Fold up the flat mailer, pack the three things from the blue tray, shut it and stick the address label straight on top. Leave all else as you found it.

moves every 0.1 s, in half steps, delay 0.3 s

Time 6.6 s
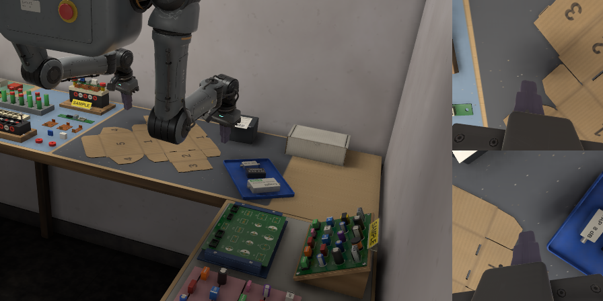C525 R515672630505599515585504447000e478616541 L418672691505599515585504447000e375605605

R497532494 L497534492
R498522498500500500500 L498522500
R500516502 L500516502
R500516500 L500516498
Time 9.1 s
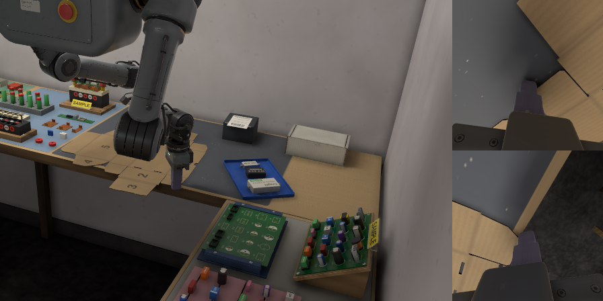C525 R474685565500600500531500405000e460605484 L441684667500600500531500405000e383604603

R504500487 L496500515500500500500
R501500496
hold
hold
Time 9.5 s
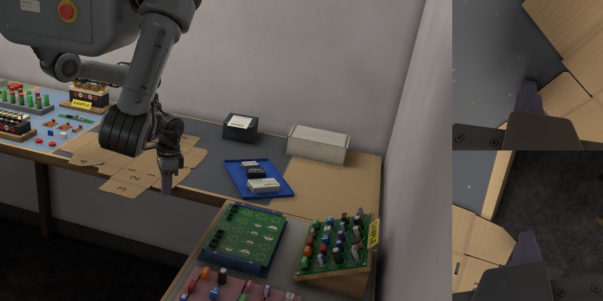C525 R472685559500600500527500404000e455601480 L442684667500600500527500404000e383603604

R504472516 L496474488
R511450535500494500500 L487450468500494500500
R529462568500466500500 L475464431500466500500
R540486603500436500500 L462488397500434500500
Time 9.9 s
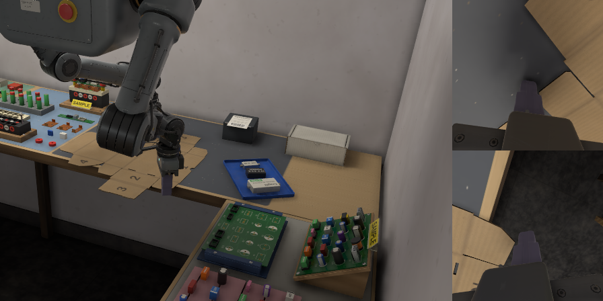C525 R471683561500600500527500404000e460602480 L441682666500600500527500404000e382605602

R540498619500418502500 L453500380500418502500
R541498623500414502500 L453500378500414502500
R543498623500414500500 L455500377498412500500
R545498621500414500500 L457500377498412500500
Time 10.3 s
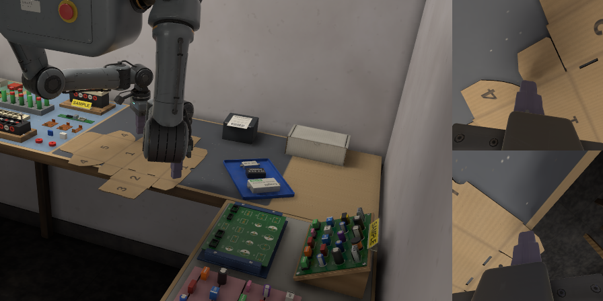C525 R479678580500600500564500423000e476611495 L434677646500600501564500423000e372615581

R545500621500412500500 L455500377500412500500
R543500621502412500500 L455502377500412500500
R543498623502414500500 L455502377500414500500
R545498623502416500500 L457500379498414500500
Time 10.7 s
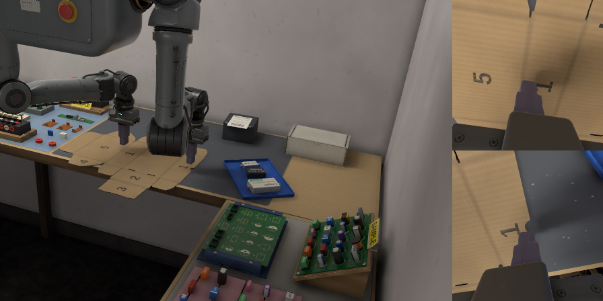C525 R489678607500600499598500479000e476617519 L424677619500600501598500479000e354617562

R545500621502422500500 L456502381498420500500
R542506613500432500500 L458508387500434500500
R528524577500460500500 L470528424500462500500
R514540538502488500500 L486542464498486500500
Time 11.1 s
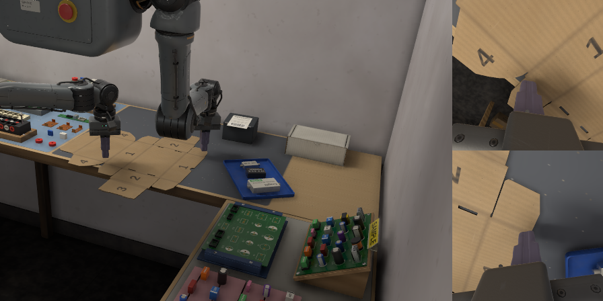C525 R498678634500600500591500542000e479615546 L414677592500600500591500542000e334613556

R507538507 L498534484
R502520498 L503516495
R491506495 L510506511
R486502486500502500500 L515500516502502500500
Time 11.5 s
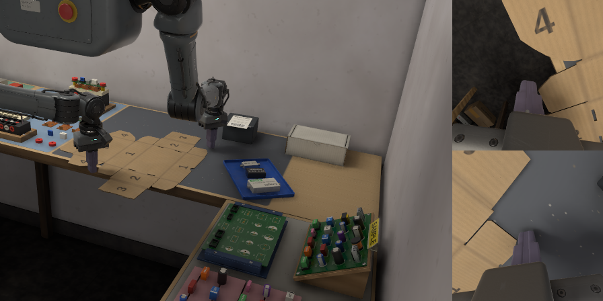C525 R502684645500600499582501557000e483610559 L410684581500600500582500557000e330611551

R499500466500512500500 L497498521500512500500
R512498448500524500500 L474498530500524500500
R514500421500538500500 L461498548500536498500
R514502403498548500500 L453498566502546498500
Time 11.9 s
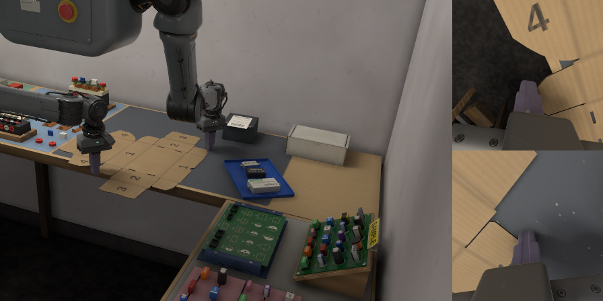C525 R501685642500600500584500554000e482612555 L411685584500600500584500554000e331612551

R504504392498550502500 L453498576502552498500
R494502394498550502500 L456498584502552500500
R482500396498550500500 L465500586502552500500
R474500399498552500500 L475500589502552498500
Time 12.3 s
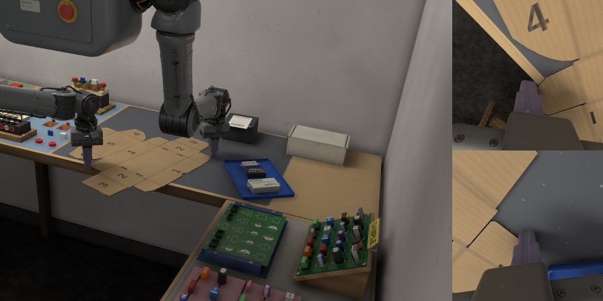C525 R505685623500600501597500524000e478617537 L401685597500600500597500524000e332610542

R467502400498552502500 L487498589500552498500
R459502403500550502500 L497498589500550500500
R452500408500550502500 L510498592502550500500
R446500411498552502500 L520498590502552498500
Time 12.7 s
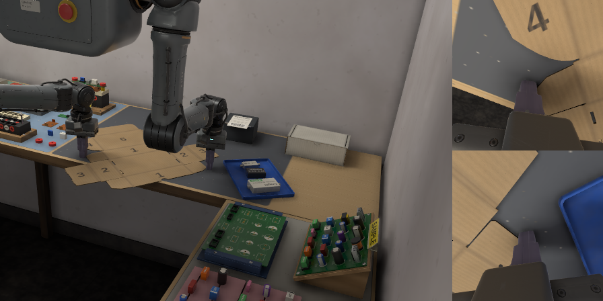C525 R501685601501600500599499486000e471617516 L394685615500600499599500486000e343613543

R439500420498552502500 L529498587500552498500
R432500427500552502500e474472435 L539498585500552498500
R423500435500550502500e477474445 L545498584500552498500
R419500446500548502500e485476454 L548498578500550498500
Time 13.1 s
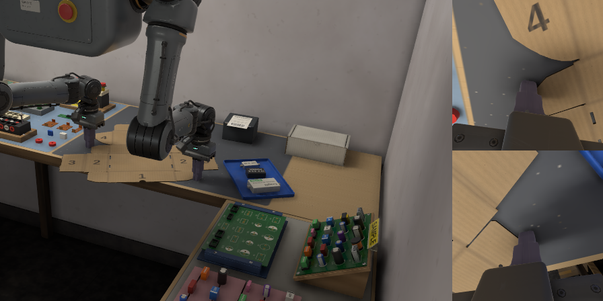C525 R490685581501600500586500450000e466612498 L397685635499600500587501451000e353617557

R433500462500540502500e491482469 L544498560500540498500
R452500475500528502500e491488483 L531500542500528498500
R477500481500514502500e484490488 L510502529500516500500
R498500484e476488489 L495502521
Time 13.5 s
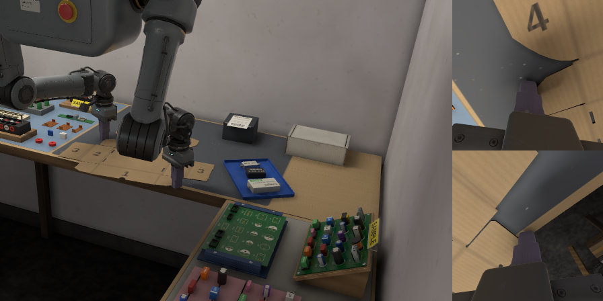C525 R475685569500600500564500423000e463607487 L406684651500600500565500424000e361617575

R506500489e481492493
Re491496497
L500500500
hold
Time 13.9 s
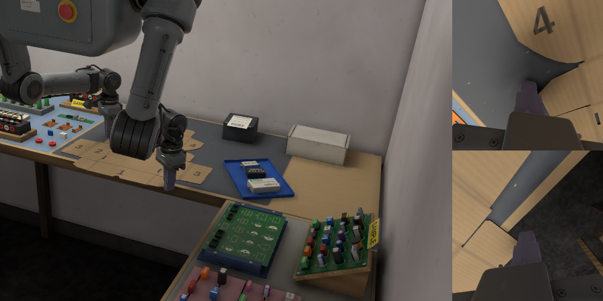C525 R473685566500600500559500420000e459605485 L407685656500600500559500419000e363616580

hold
R500492500e502492500 L500492500e500492500
R500478500e502478500 L500478500e500478500
R500464500e504466501 L500462500e500464498
R500452500e512462498 L500452500e502460498
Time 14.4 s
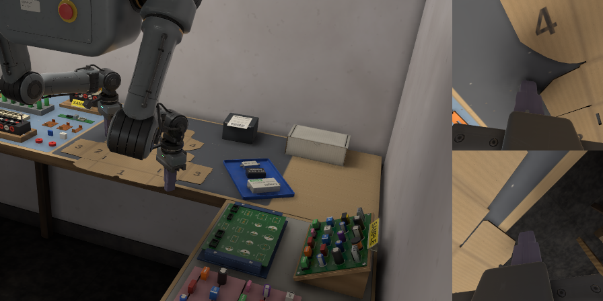C525 R473685566500600500559500420000e460604485 L407685656500600500559500419000e363615580

R500450500e518462497 L500450500e502460498
R502456500e510462500 L500456500e502460498
R500462500e498460502 L500462500e500460500
R498462500e498460502 L500462500e500460500
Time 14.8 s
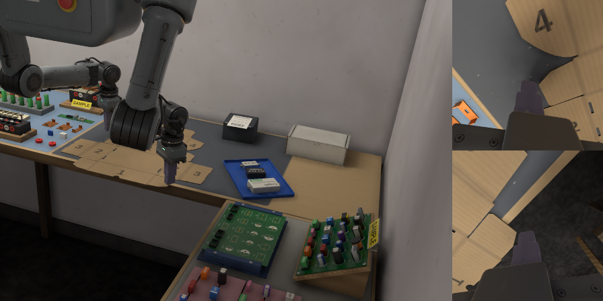C525 R473676566500600500560500420000e462596484 L407675656500600500559500419000e363607579

R498460500e500460500 L500460500e500460500
R500460500e500460500 L500460500e500460500
R500464500e496460501 L500464500e500460502
R500470500e486460504 L500470500e498460502
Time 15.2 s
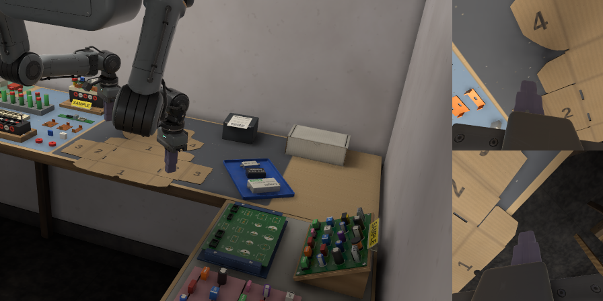C525 R473667566500600500559500420000e462588484 L407666656500600500559500419000e363598579

R500480500e479466505 L500480500e497466505
Re486484504
hold
hold
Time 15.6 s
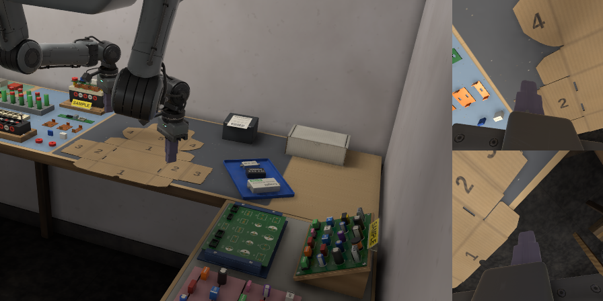C525 R473659566500600500560500420000e460579485 L407659656500600500559500419000e363590580

hold
hold
R493508533500492500500 L492526487500478500500
R486520569500482500500 L486554476500456498500
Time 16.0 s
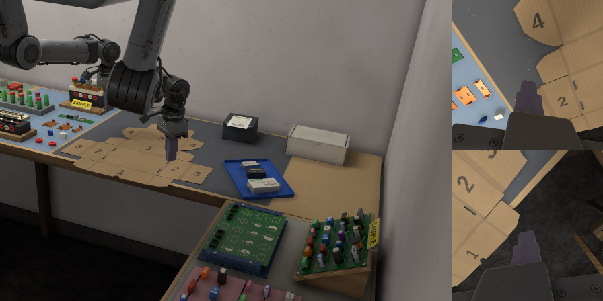C525 R473659566500600500559500420000e459579485 L407659656500600500559500419000e363590580

R480526596500474500500 L481574468500440498500
R476530611500470500500 L483580466500432500500
R476532619500468500500 L488572474500440502500
R474532621500468500500 L494556489502456500500
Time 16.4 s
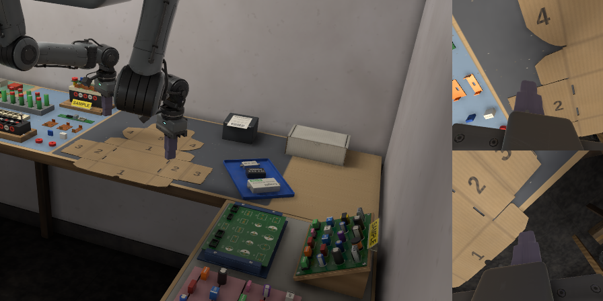C525 R471662576500600500567500425000e464585496 L405666653500600500576500434000e361590576

R474530621502468500500 L497536496502476500500
R474532619502468500500 L500524498
R475532617500468500500 L500518500
R477532613500470502500 L500514502
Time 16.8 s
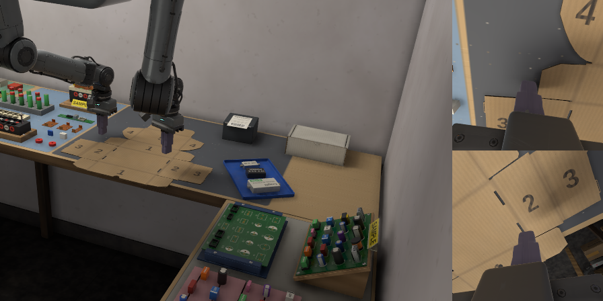C525 R466669602500600500583499444000e465591522 L402681648500600500595500469000e362591575

R481538578502476502500e503484587 L500508502
R490544540502482500500e516490552
R500540510e514496526
R500526500500498502500e508498511
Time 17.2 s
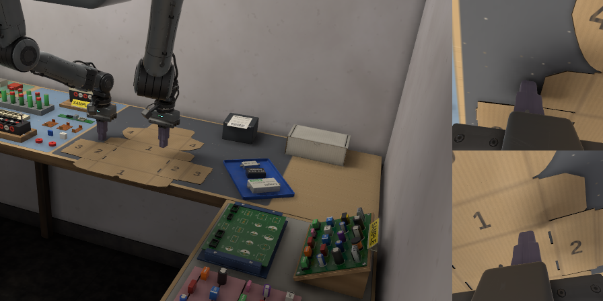C525 R460677627500600500593500464000e463588546 L402685648500600500596500470000e363590577

R501520496e507498505
R502516498e507500505
hold
R502510498
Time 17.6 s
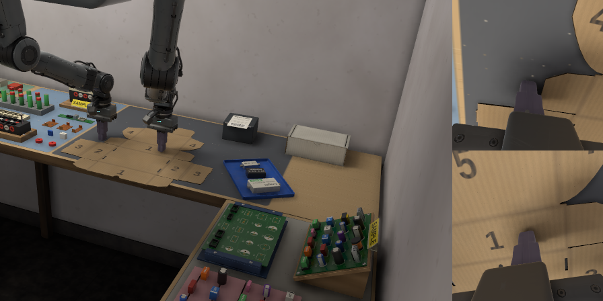C525 R459684630500600500595500470000e466587551 L402685648500600501596500470000e363590577

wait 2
L509500495
L519500491
L523500492
L519498495
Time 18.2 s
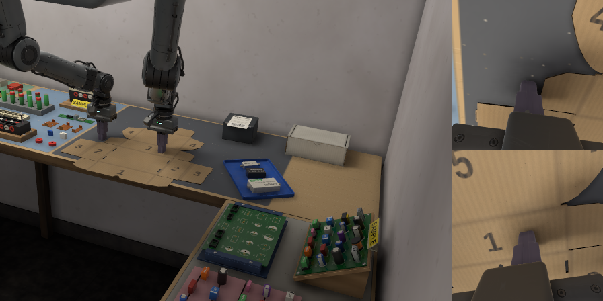C525 R459684630500600500595500470000e466587551 L402685648500600500596500470000e363590577

L516496496
L516490496
L516480496
L516470496
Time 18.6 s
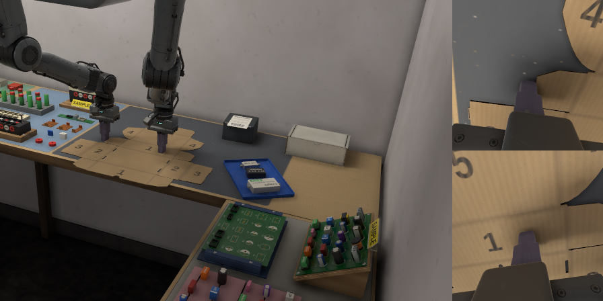C525 R459684630500600500595500470000e466587551 L405685647499600500596501471000e364590577

L521464493
L529462492
R497510496 L539466488
L548472485
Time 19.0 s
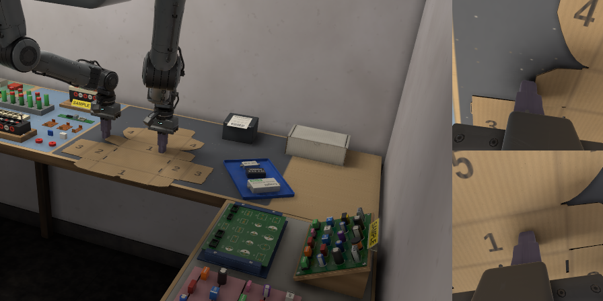C525 R460684631500600500595500470000e466587551 L407680647499600501596501471000e363591575

L558482481
L563496478
L554504484
L550514484
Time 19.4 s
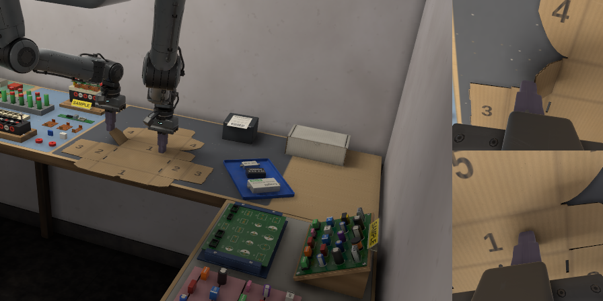C525 R460684631500600500595500470000e466587551 L414672644499600501595501470000e365591574

L544524485
L535534489
L525536492
L516534496
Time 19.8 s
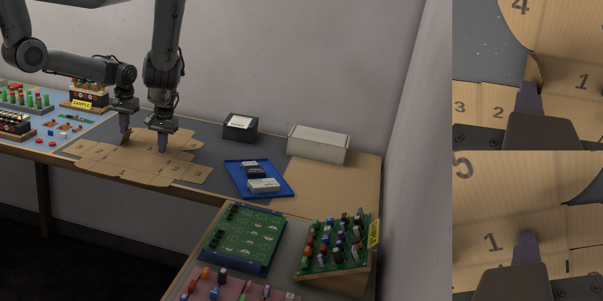C525 R460684631500600500595500470000e466587551 L426674640500600500595500470000e371590576

L506526497
L502520498
hold
hold
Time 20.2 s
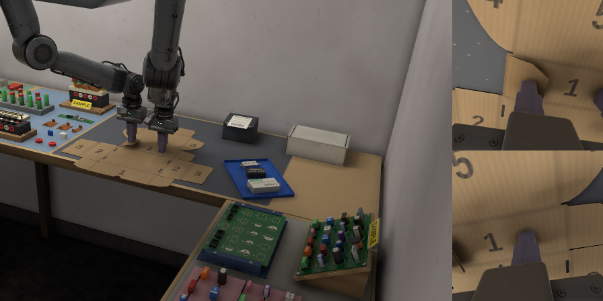C525 R460684631500600500595500470000e466587551 L431682639500600500595500470000e375588579

R505490495
R519474489
R550474482
R575488476
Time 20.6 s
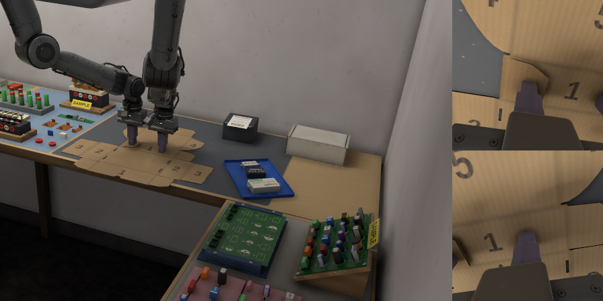C525 R460684630500600500595500470000e466588550 L431683639500600500595500470000e376588580

R585496475
R585498473
R587500473
R583504475
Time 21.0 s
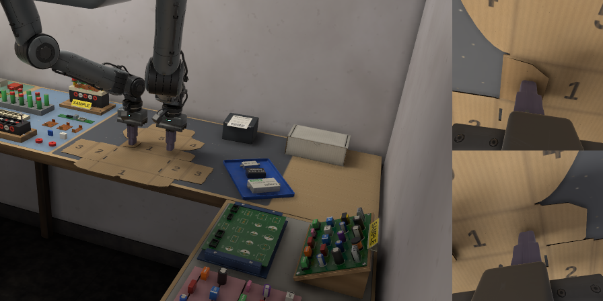C525 R472680627500600500595500470000e471590542 L431683639500600500595500470000e376588580

R558514483
R531524491
R512524496
R502518500
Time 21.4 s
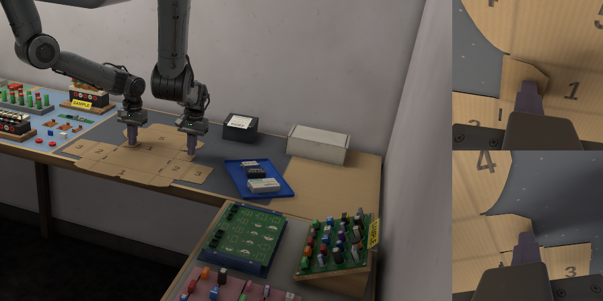C525 R490680621500600500595500470000e475590539 L431683639500600500595500470000e376588580

R490510502
R483502505
R479500505
R481500505
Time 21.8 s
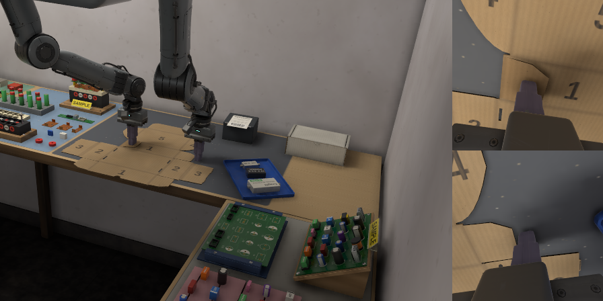C525 R492685621500600500595500470000e476590541 L431683639500600500595500470000e376588580

R481496505
R481490505
R481480505 L500510498
R481472505
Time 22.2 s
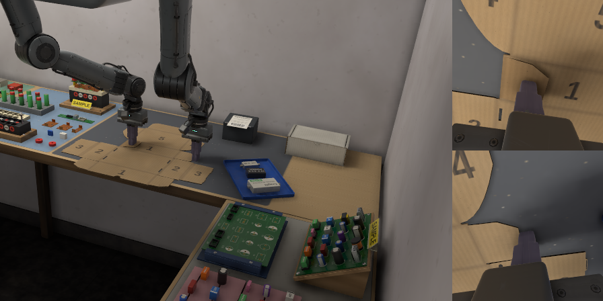C525 R490685621501600500595499469000e476590541 L431683639500600500595500470000e375588580

R475466506
R469464509
R459468512
R449472514
